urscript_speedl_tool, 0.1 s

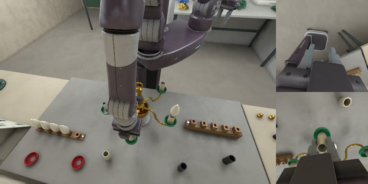R -44 501 204, 2 100 5, -97 0 26, 26. L 523 340 876, 0 100 0, 57 0 -82, 42. Base. Camera 670, -2 76 65, 100 3 0

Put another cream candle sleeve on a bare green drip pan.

speedl(in_tool([0.000, -0.003, 0.033, 0.00, 0.00, 0.00]), a=5) # right
rq_move(254) # right
speedl(in_tool([0.000, 0.000, 0.000, 0.00, 0.00, 0.00]), a=5) # left
rq_move(140) # left
set_base([0.000, 0.000, 0.00])
